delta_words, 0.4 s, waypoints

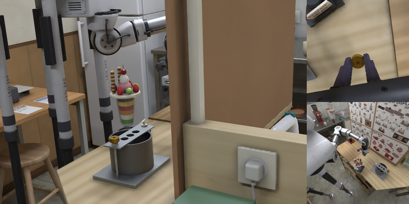R 56 454 1379, 0 100 0, 60 0 80, 25. Base. Camera 551, -2 29 96, 100 6 0

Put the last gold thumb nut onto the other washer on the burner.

R left 41 up 49 near 66 ccw 25 close 25 B500500500
